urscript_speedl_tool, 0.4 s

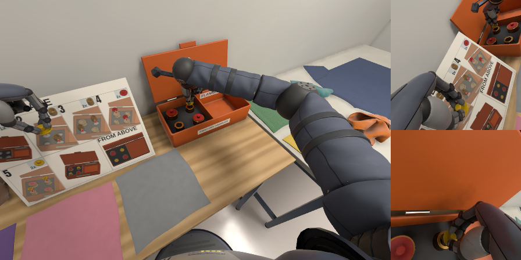R -25 427 528, 0 100 0, 20 0 98, 6, tips 15 36 124, 23 57 124, 6 56 125, -10 43 56, -22 42 51. L -372 273 243, 0 100 0, -21 0 -98, 5, tips 15 -35 124, 24 -53 125, 6 -56 124, -10 -43 56, -22 -42 50. Base. Head -8 50. Camera 1385, 0 77 64, 100 0 0

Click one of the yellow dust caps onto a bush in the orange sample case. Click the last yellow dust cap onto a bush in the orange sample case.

speedl(in_tool([-0.001, 0.001, 0.019, 0.00, 0.00, 0.00]), a=5) # right
rq_move(255) # right
set_thumb([0.000, 0.000, 0.000]) # right
set_index([0.000, 0.000, 0.000]) # right
set_middle([0.000, 0.000, 0.000]) # right
set_ring([0.000, 0.000, 0.000]) # right
set_little([0.000, 0.000, 0.000]) # right
speedl(in_tool([0.000, 0.000, 0.000, 0.00, 0.00, 0.00]), a=5) # left
rq_move(255) # left
set_thumb([0.000, 0.000, 0.000]) # left
set_index([0.000, 0.000, 0.000]) # left
set_middle([0.000, 0.000, 0.000]) # left
set_ring([0.000, 0.000, 0.000]) # left
set_little([0.000, 0.000, 0.000]) # left
set_base([0.000, 0.000, 0.000])
set_head([0.00, 0.00])
